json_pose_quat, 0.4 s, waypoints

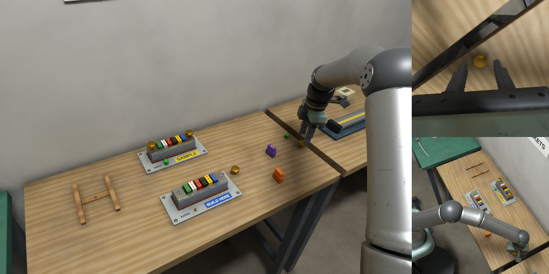R 535 -372 54, 0 0 -100, -87 50 0, 44. Camera 83 303 632, 66 -40 -64, -49 -87 3
{"arm": {"position": [0.535, -0.372, 0.054], "rotation": [0.001, 0.500, -0.866, -0.002], "gripper": 0.044}}

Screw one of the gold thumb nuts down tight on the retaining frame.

{"arm": {"position": [0.535, -0.371, 0.035], "rotation": [0.000, 0.501, -0.866, -0.001]}}
